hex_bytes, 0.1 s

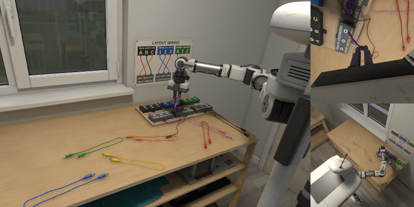R 153 473 1078, -3 100 -6, 91 0 -42, 11. Base. Camera 616, 3 41 91, 100 -7 0

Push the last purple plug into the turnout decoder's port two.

91E7707F77F98D5816FFF800800800
